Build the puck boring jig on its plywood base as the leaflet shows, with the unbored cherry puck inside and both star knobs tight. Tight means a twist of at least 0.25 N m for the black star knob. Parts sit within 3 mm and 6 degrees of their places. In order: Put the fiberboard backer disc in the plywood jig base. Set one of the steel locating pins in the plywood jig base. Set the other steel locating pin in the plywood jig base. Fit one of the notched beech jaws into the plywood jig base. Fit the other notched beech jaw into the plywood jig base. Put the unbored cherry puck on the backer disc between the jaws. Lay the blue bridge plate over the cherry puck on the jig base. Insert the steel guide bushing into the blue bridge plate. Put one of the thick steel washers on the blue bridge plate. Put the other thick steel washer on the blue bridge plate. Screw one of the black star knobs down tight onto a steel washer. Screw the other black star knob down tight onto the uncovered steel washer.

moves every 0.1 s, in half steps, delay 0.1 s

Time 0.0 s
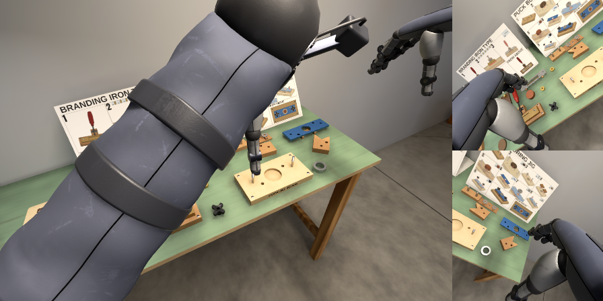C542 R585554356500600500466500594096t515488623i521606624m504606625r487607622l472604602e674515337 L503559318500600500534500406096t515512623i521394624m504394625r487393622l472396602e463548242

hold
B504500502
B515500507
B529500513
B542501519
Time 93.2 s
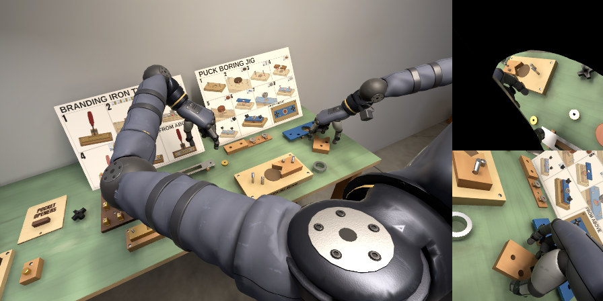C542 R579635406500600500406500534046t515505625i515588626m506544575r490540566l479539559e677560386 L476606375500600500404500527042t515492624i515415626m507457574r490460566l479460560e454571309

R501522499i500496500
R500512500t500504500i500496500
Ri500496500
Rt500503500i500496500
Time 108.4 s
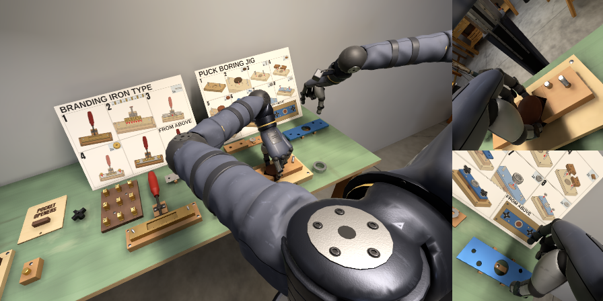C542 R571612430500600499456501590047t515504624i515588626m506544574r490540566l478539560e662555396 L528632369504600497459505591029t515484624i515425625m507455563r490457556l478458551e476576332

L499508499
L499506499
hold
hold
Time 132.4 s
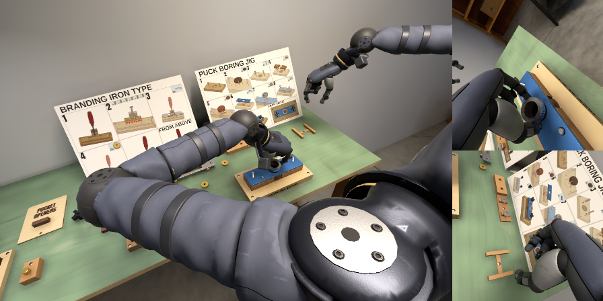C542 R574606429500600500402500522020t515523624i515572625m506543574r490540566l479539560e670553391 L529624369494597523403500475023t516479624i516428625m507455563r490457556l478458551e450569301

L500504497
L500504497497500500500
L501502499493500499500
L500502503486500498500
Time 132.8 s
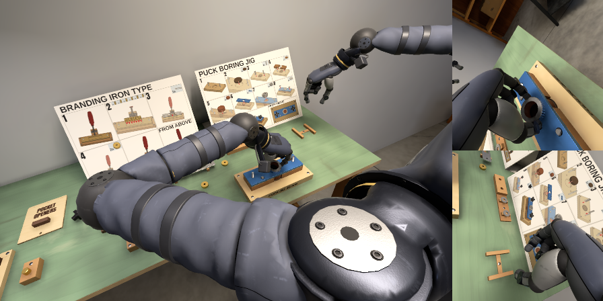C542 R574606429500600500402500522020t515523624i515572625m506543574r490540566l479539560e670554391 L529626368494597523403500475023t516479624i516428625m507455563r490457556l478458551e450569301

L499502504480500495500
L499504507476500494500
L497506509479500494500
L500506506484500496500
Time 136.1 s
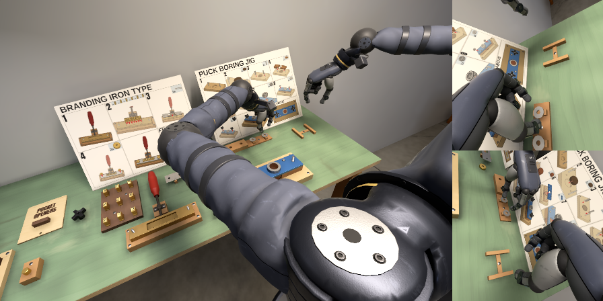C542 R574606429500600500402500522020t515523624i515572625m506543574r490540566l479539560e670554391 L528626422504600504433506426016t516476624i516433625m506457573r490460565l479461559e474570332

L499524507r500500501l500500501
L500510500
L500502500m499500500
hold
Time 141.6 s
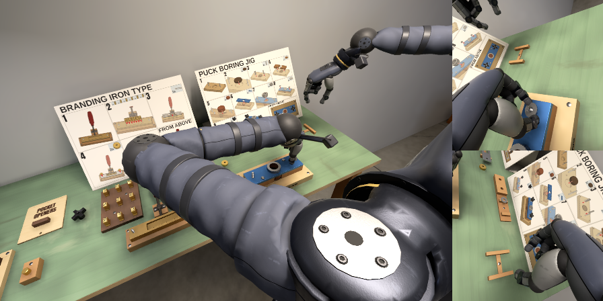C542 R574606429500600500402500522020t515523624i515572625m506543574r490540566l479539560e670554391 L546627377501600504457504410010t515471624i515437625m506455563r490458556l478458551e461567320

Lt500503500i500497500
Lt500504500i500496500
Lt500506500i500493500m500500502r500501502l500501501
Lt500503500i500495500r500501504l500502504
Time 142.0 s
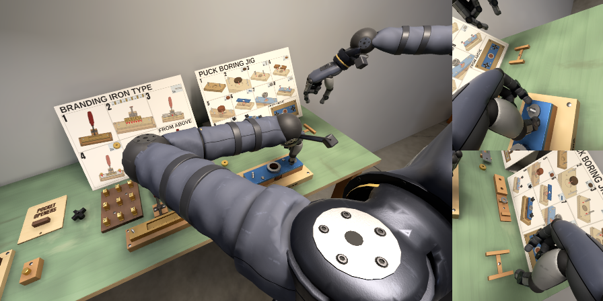C542 R574606429500600500402500522020t515523624i515572625m506543574r490540566l479539560e670554391 L546627377501600504457504410015t515475624i515434626m506455563r490458556l478458551e461567320

Lt500502500m500502507l501502506
R499500499 L499496499t500502500i500498500m500502508r500501507l500500504
R489502498 L496484499500498500500m500501507l501500502
R474508495500498500500 L487472496500494500500m500499504r500501505l500500502
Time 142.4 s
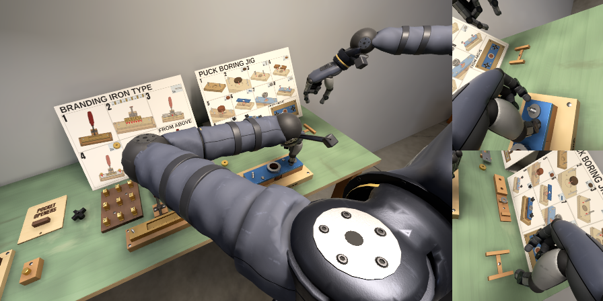C542 R574606429500600500402500522020t515523624i515572625m506543574r490540566l479539560e670554391 L545626377501600504457504410020t515478624i515429626m506458571r490459562l478460556e461567320

R453514492 L463464490500486500500m500499502
R434518488500500503500 L433462484500480500500m500499502l500500502e461470451
R420522483 L410468477500478500500e453472430
R410524482500498503500 L399476474497476500500m500500501l501500501e453478418
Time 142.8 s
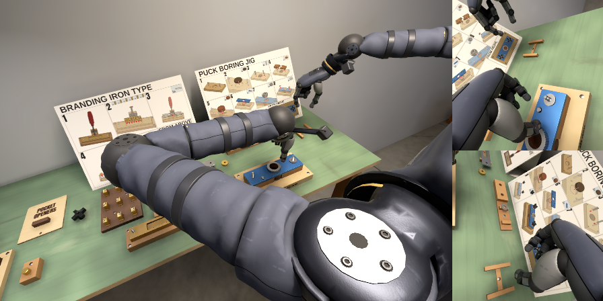C542 R563610427498600500402498522020t515523624i515572625m506543574r490540566l479539560e663554395 L535618375500600505467505406021t515479624i515428626m506456574r490460566l478460558e456562314

R406526481502498504500 L394482473497474500500e456480413
R407528482e423510527 L393486474499474501500e461484409
R409526484502498504500e422504523 L394488476499474501500l500501501e468492408
R407524482 L394486476499474499500e475492409
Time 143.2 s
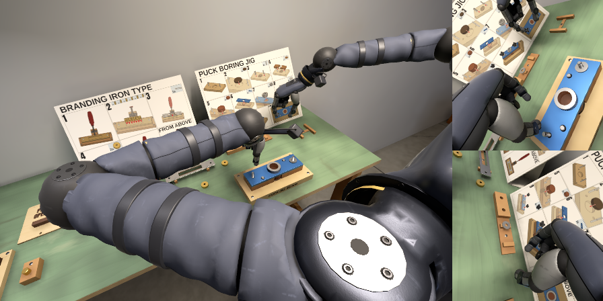C542 R542615424497600500402497520020t515523624i515572625m506543574r490540566l479539560e647556402 L512615369499600504486504401021t515479624i515428626m506457574r490460566l479460559e447558295

R409536481 L394490473499474499500e484492411
R412536484502500504500 L393488474499474501500e488490416
R426542486502498504500 L393488474499474501500e493496417
R442544489502498504500 L396488474497474500500e499496425
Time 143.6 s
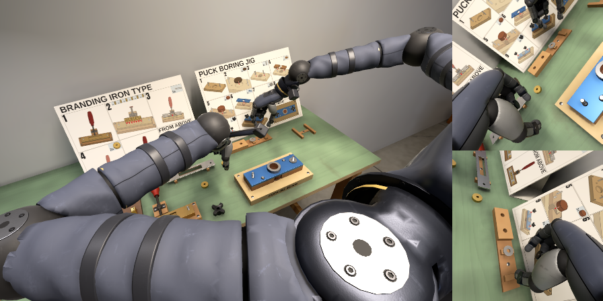C542 R523623420494600500402494519020t515523624i515572625m506543574r490540566l479539560e629558405 L489612364499600503505503400021t515479624i515428626m506457574r490460566l478461559e443556275

R463540493 L396488474497474500500e500498429
R484532496 L394486476500474500500e505500436
R497518500 L394488476500474500500e506496440
L396488474497474500500
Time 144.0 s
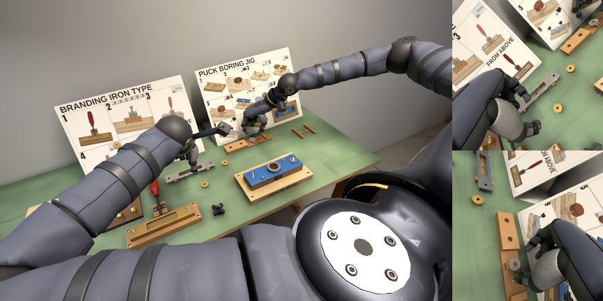C542 R516630419493600501402493518020t515523624i515572625m506543574r490540566l479539560e620562405 L466610358500600502525502403021t515479624i515428626m506457574r490460566l478461559e443556259

L394488473497474500500
L393486474500474500500
L400488475500476500500
L411490478499478501500
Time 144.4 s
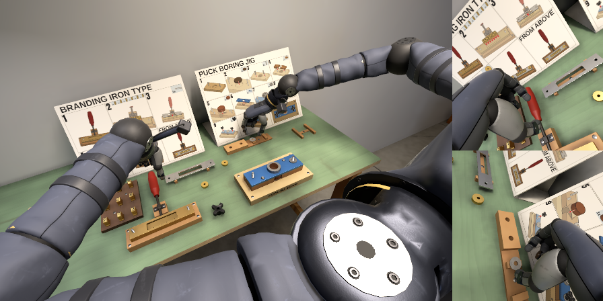C542 R516631419493600501402493518020t515523624i515572625m506543574r490540566l479539560e620563405 L446607353500600501541501409021t515479624i515428626m506457574r490460566l478461559e444556250

L433492484499484501500
R500500500 L454494490500490500500
L477498495500494500500
hold
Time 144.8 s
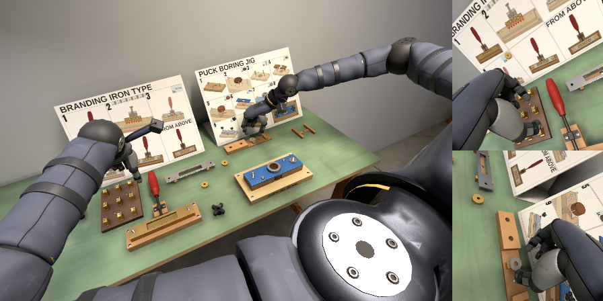C542 R516631419493600501402493518020t515523624i515572625m506543574r490540566l479539560e620563405 L430606349500600501552500415021t515479624i515428626m506457574r490460566l478461559e445556247

hold
hold
hold
R500510500
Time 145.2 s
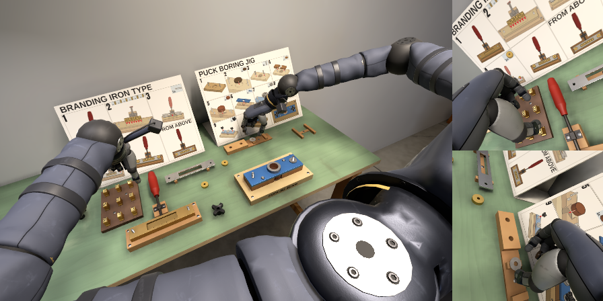C542 R516631419493600501402493518020t515523624i515572625m506543574r490540566l479539560e620563405 L430606349500600500553500415021t515479624i515428626m506457574r490460566l478461559e445556247

R500522500
R500528500
R500526500t500505500i500496500
R500524500i500495500
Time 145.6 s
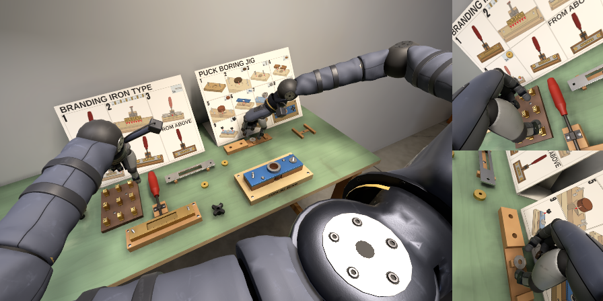C542 R516635419493600501402493518020t515523624i515571625m506543574r490540566l479539560e619565405 L430606349500600500553500415021t515479624i515428626m506457574r490460566l478461559e445556247

R500520500t500505500i500495500
R500510500t500504500i500495500
Rt500504500i500495500
Ri500495500
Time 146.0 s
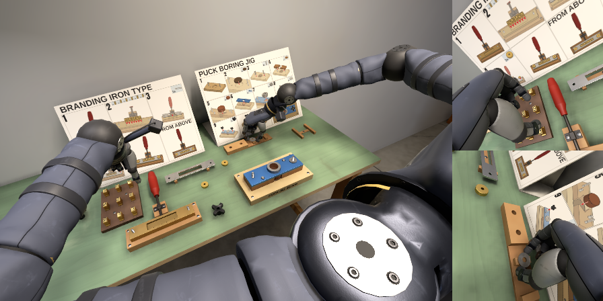C542 R516638419493600501402493518012t515528624i515566626m506543574r490540566l479539560e618567405 L430606349500600500553500415021t515479624i515428626m506457574r490460566l478461559e445556247

Rt500501500i500498500
Rt501505498i501495498m500500499r500500499l500500499
Rt501510497i501491497m500500497r500500497l500500497
Rt502512497i502489497
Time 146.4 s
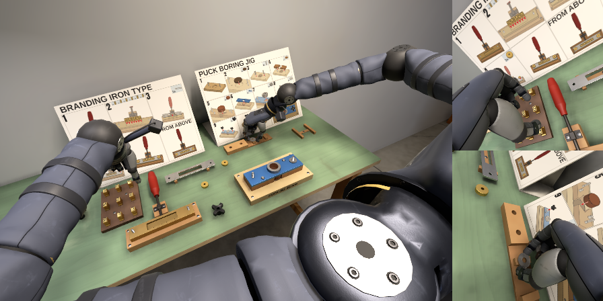C542 R516638419493600501402493518010t515529624i515564625m506543574r490540566l479539559e618567405 L430606349500600500553500415021t515479624i515428626m506457574r490460566l478461559e445556247

Rt501511497m500500497r500500497
R500498500m500500497r500500497l501501497
R500486500500498500500m500500497
R500470494500494500500m500500497r500500497
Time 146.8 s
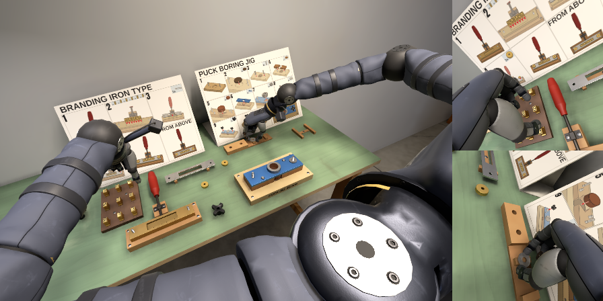C542 R516638419493600501402493518009t515530624i516563625m507544570r490540562l479539556e618567405 L430606349500600500553500415021t515479624i515428626m506457574r490460566l478461559e445556247

R499454477501486501500i501489497m500500497r500500497l500500498
R496444458501478501500
R495448435500470500500m500500497r500501497l500500498
R493454417499466499500e499478501
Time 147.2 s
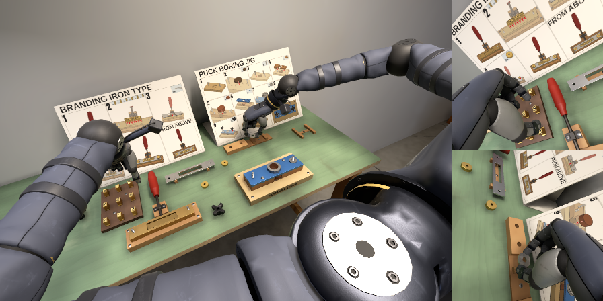C542 R515628412493600501400493506009t515530624i515563625m507544567r491540559l479540553e620564405 L430606349500600500553500415021t515479624i515428626m506457574r490460566l478461559e445556247

R494464407499466499500e494482500 Le503494500
R492470403500464500500m500501498r499501499l500501499e487492499
R492476403499464501500e482496499 L500498500e500496500
R492482403499466501500e479494499
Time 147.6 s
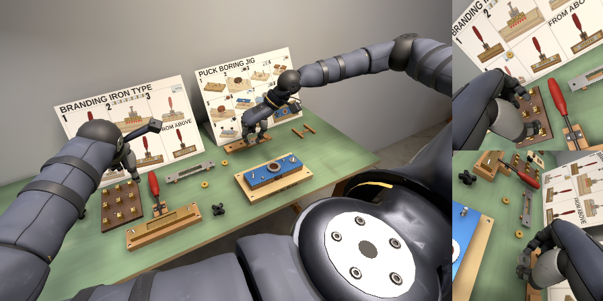C542 R514621392493600499402493479009t515530624i515563625m507544564r490541557l479540552e619560405 L430605349500600500553500415021t515479624i515428626m506457574r490460566l478461559e445555247

R492484403499466499500m500501499r500501499l500501499
R492488403499466499500
R492498411500468500500
R494508424500472500500
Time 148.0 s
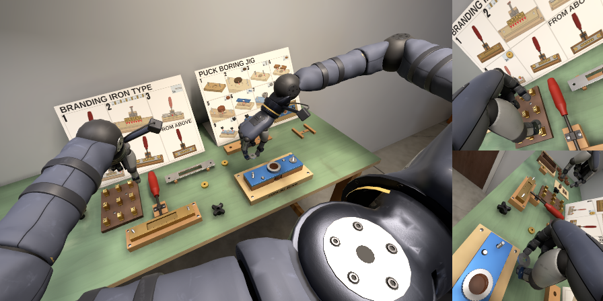C542 R512618371494600497411493456010t515530624i515563625m507545563r490542556l478542551e613560405 L430606349500600500553500415021t515479624i515428626m506457574r490460566l478461559e445556247

R495518452500480500500
R498524476497488500500
R500518494
hold
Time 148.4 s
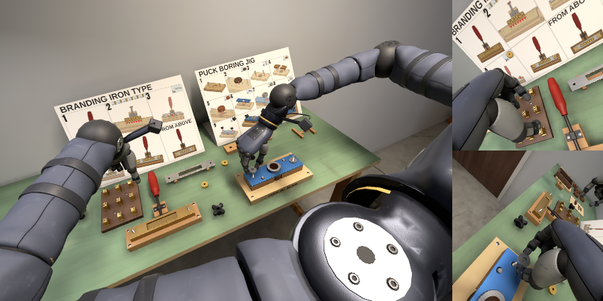C542 R511622362494600496417493444010t515530624i515563625m507545563r490542556l478542551e607564404 L430606349500600500553500415021t515479624i515428626m506457574r490460566l478461559e445556247

hold
hold
R500500500
R501504499503500500500
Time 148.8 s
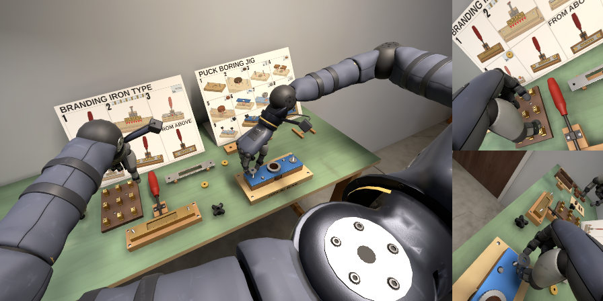C542 R511622362494600495417492444010t515530624i515563625m507545563r490542556l478542551e607565404 L430606349500600500553500415021t515479624i515428626m506457574r490460566l478461559e445556247

R503508500
R503508500
R503506500
R500508500501500501500
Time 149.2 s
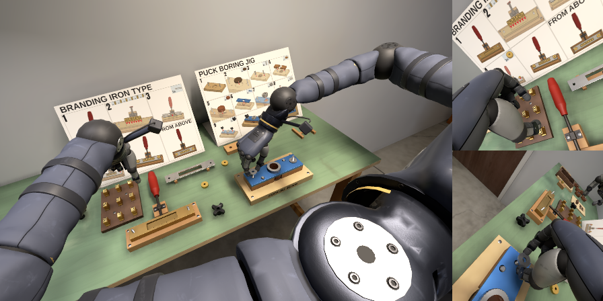C542 R512624362494600497417493444010t515530624i515563625m507545563r490542556l478542551e607565404 L430606349500600500553500415021t515479624i515428626m506457574r490460566l478461559e445556247

R500510500e500496500
R500510500
R500510500
R501512499
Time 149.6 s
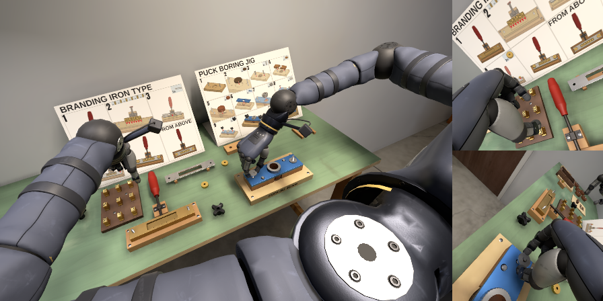C542 R511626362493600497417493444010t515530624i515563625m507545563r490542556l478542551e607565403 L430606349500600500553500415021t515479624i515428626m506457574r490460566l478461559e445556247

hold
hold
hold
R500498500t500506499i501493498r500501500
Rt500501500i500499500r500501500
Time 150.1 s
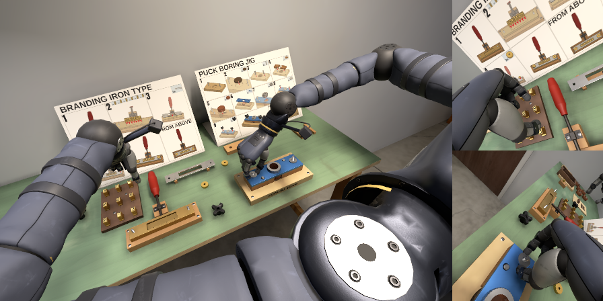C542 R512627362493600497417493444010t515530624i515563625m507545563r490542556l478542551e607565403 L430606349500600500553500415021t515479624i515428626m506457574r490460566l478461559e445556247

R500498500t500499500i500501500r500499500
Rt500498500i500503500r500499500
Rt500497500i500504500
Rt500495500i500506500m500500502r500500501l500499501
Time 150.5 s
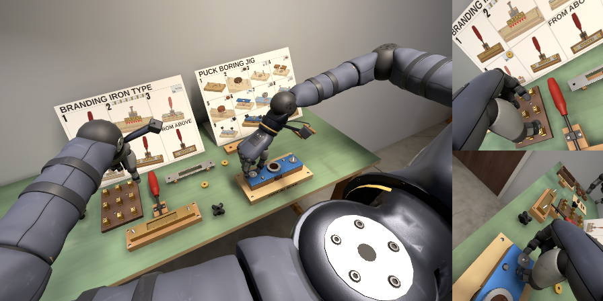C542 R511626362493600497417493444013t515528624i515565626m507545563r490542556l478542551e607565403 L430606349500600500553500415021t515479624i515428626m506457574r490460566l478461559e445556247

Rm500499505r500498503
Rm500499506r500499506l500499504
Rm500500506r500499504
Rm499500506r500500503l501499506
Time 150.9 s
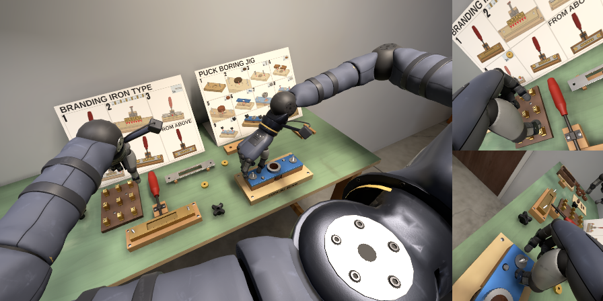C542 R511626362493600497417493444019t515524624i515571626m507544567r490540559l478540552e607565403 L430606349500600500553500415021t515479624i515428626m506457574r490460566l478461559e445556247

Rm500500502r500500502
Rm500500502l500500503
R500498500t500498500i500501499m500500502r500500502l500500502
R499488499m500499503r500500502
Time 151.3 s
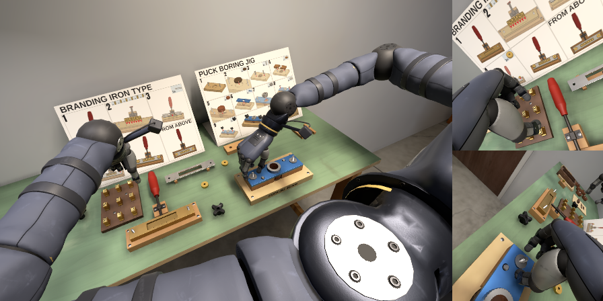C542 R511626362493600497417493444020t515523624i515572626m507544571r490540563l479540558e607565403 L430606349500600500553500415021t515479624i515428626m506457574r490460566l478461559e445556247

R496476496500504500500i500501500m500500502r500500502
R481468482500510497500m500500501r500500502
R462468467501516496500
R442480454501520496500
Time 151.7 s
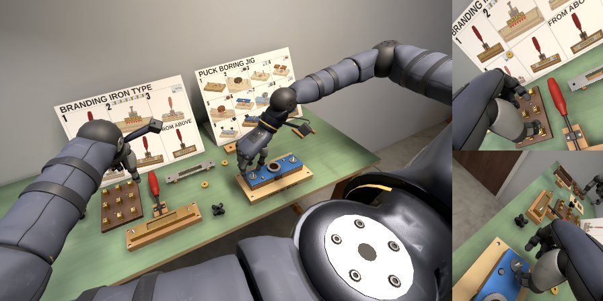C542 R510622360494600497415493447022t515521624i515573625m507544574r490540565l478539559e605562403 L430606349500600500553500415021t515479624i515428626m506457574r490460566l478461559e445556247

R428496442501522496500e413474471
R424508438501524496500e405480461
R426516439501524496500
R437526447501522496500
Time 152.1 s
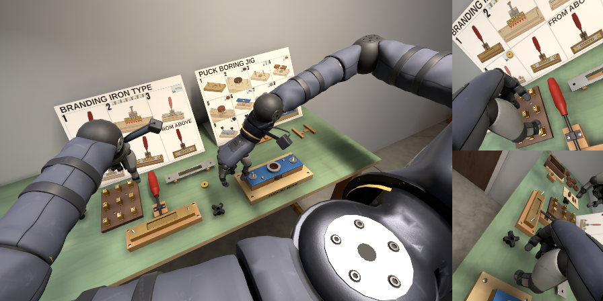C542 R496620349498600499408497461022t515521624i515573625m506544574r490540566l478540559e587557397 L430606349500600500553500415021t515479624i515428626m506457574r490460566l478461559e445556247

R449534458501518499500e445544462
R468536473501514499500e469564474
R487534488500510500500e491564486
R499522499e501540496
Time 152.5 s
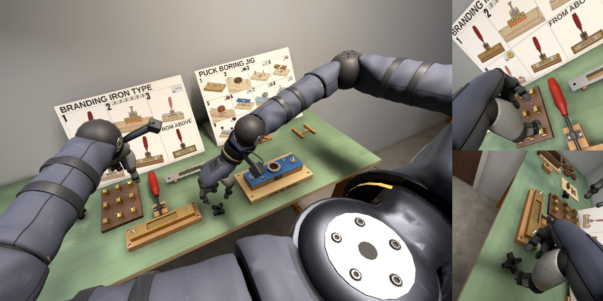C542 R484627340500600500403500474022t515521624i515573625m506544574r490540566l478540559e574564389 L429605349500600500553500415021t515479624i515428626m506457574r490460566l478461559e445555247

R500506503
hold
hold
R501512499e500516497
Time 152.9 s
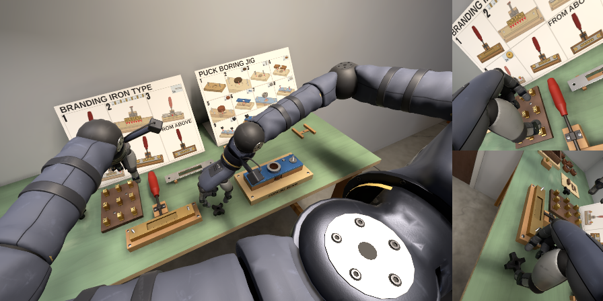C542 R484630339500600499403500476022t515521624i515573625m506544574r490540566l478540559e575569388 L430606349500600500553500415021t515479624i515428626m506457574r490460566l478461559e445555247

R501524499e500530494
R500528500e503534494
R500526500t501504500i500496500e501532493
R501524499i500495500e504534493
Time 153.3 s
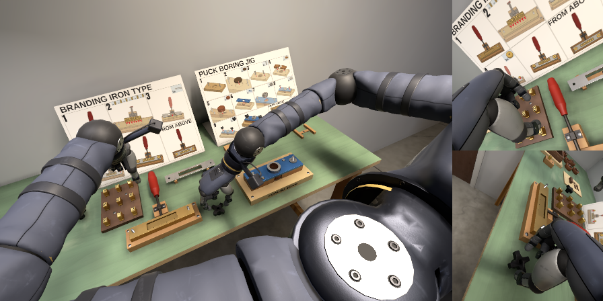C542 R484634339500600499403500476022t515521624i515573625m506544574r490540566l478540559e575574388 L430606349500600500553500415021t515479624i515428626m506457574r490460566l478461559e445556247

R501520499t500504500i500495500e503526494
R500512500t500504500i500495500e501516496
Ri500495500
Rt500503500i500495500
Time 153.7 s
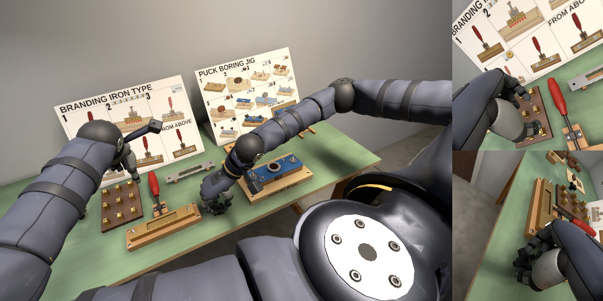C542 R484638339500600499403500476015t515526624i515568626m506544574r490540566l478540559e576580387 L430606349500600500553500415021t515479624i515428626m506457574r490460566l478461559e445556247

Rt500503500i500494500
Rt500504500i501494500
Rt500501500i500498500
Rt500507498i501492497m500500499
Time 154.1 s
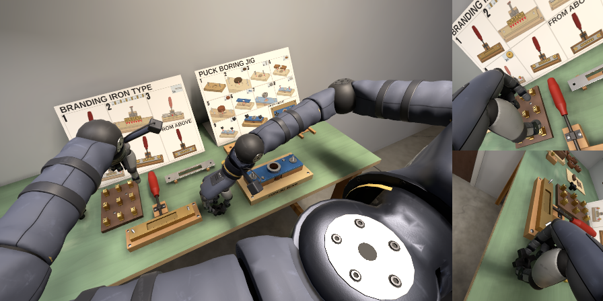C542 R484638339500600500403500476010t515529624i515562626m506544574r490540566l478540559e576580386 L430606349500600500553500415021t515479624i515428626m506457574r490460566l478461559e445556247

Rt501515495i502485494m500500497r500500497l501500498
R501498501t502521493i504479492
R501488501500498500500m500500497l501500497e501502501
R501478501500494500500t501514496i502486495m500500497r500500497e506504503
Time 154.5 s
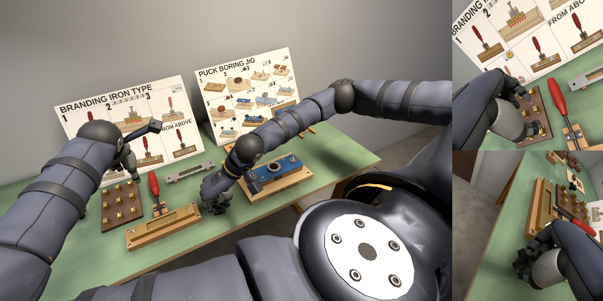C542 R484638339500600499403500476008t515530624i516560625m507544572r490540564l479540558e576580387 L430606349500600500553500415021t515479624i515428626m506457574r490460566l478461559e445556247

R504474501500484500500t501509498i499492497m500500497l500500498e506504503
R509472505500472500500t502509498m500500497r500500497l500500498e507496507
R515472511500466500500m500500497r500500497l500500498
R518470516500464500500m500500497l500501498
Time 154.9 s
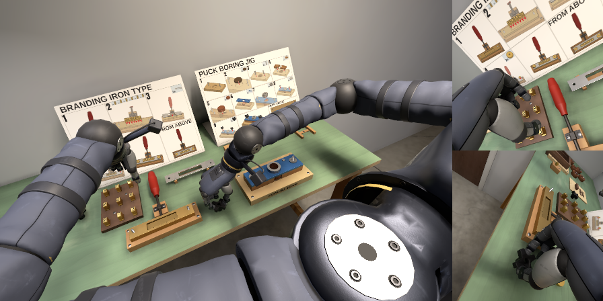C542 R485633340500600500406500465008t515529624i516561625m507544568r490540561l479540555e577580387 L430606349500600500553500415021t515479624i515428626m506457574r490460566l478461559e445556247

R521472519500462500500m500500497r500501497l500501498
R522474518500462500500
R525476517500462500500m500500497l500501498
R525478517500462500500m500501498r499501499
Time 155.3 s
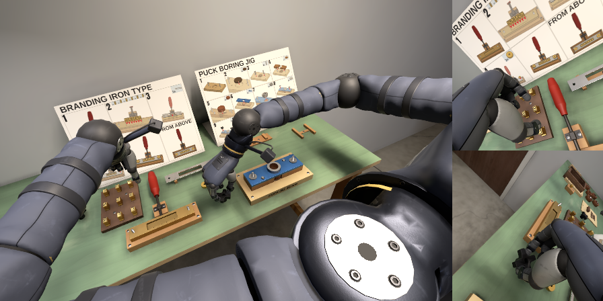C542 R489627343500600500420500441008t516529624i516561625m507544565r491541558l479541553e580578390 L430606349500600500553500415021t515479624i515428626m506457574r490460566l478461559e445556247

R525478520499462499500t501510497i502490497
R526480522500462497500t501509498i501491498r499501499e503486506
R526480522500462500500t501510497i502490497r500502499e500482506
R525482520500462500500t501509498i501491497e502486504
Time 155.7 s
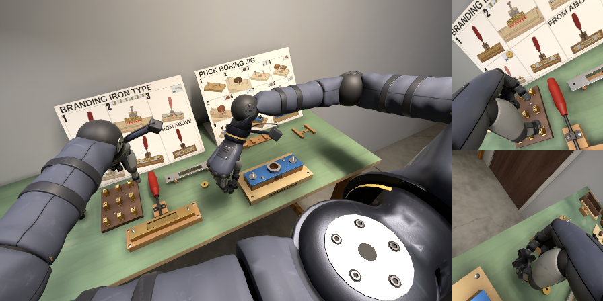C542 R495622348500600500440500420009t516530624i516561625m507545563r490541557l478541551e582576392 L430606349500600500553500415021t515479624i515428626m506457574r490460566l478461559e445556247

R525482520500462500500
R526482522500462500500
R526484522501462499500t501512497i502489497
R526484522501464499500t501514496i502487496
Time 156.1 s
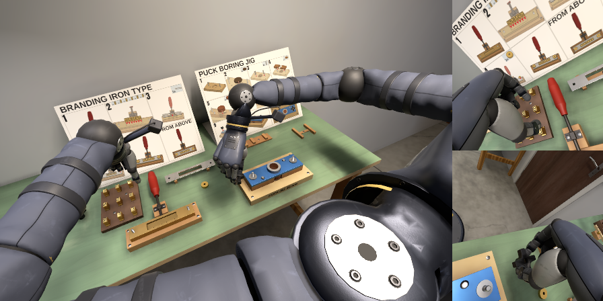C542 R500618352500600500465500406009t516529624i516561625m507545563r490543556l478541551e582574392 L430606349500600500553500415021t515479624i515428626m506457574r490460566l478461559e445556247

R528484520500464500500t501512497i502489497
R529488522499462499500t501510497i502490497
R529490524500462497500t501512497i502488496
R528494523501462499500t501514496i502485495
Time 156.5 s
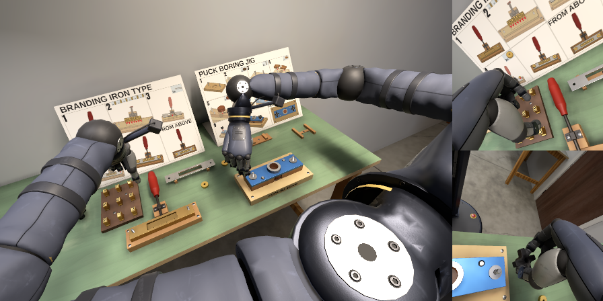C542 R506615357500600500492500400008t516530624i516561626m507545563r490543556l478541551e581573392 L430606349500600500553500415021t515479624i515428626m506457574r490460566l478461559e445556247

R523504519500466500500t501508498i501490497
R519512515500470500500t501511497i501489496e494494497
R513516509501478499500t501509498i501491497
R506516503501486499500
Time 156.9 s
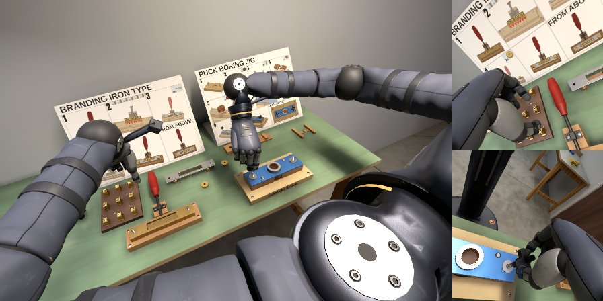C542 R511616361500600500518500402009t516530624i516561625m507545563r490543556l478541551e580572392 L430606349500600500553500415021t515479624i515428626m506457574r490460566l478461559e445556247

R501512499
R500504500
hold
hold
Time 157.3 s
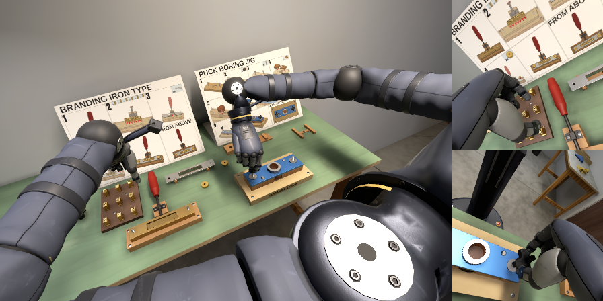C542 R512618362501600500524500403009t516530624i515561625m507545563r490543556l478541551e579573391 L430606349500600500553500415021t515479624i515428626m506457574r490460566l478461559e445556247

hold
R500504500499498499500
R499508501497498497500
R499508501
R499506501
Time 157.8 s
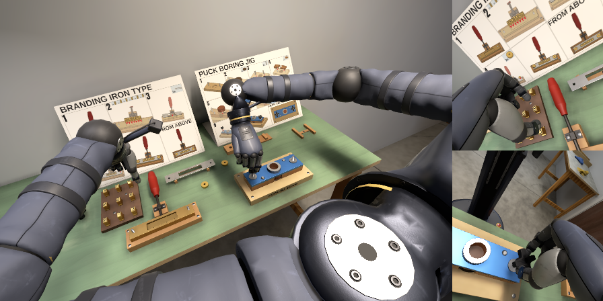C542 R512619362502600499525498403009t516530624i515561625m507545563r490543556l478541551e579573390 L430606349500600500553500415021t515479624i515428626m506457574r490460566l478461559e445556247

R500508500
R501510499
R501510499
R500510500
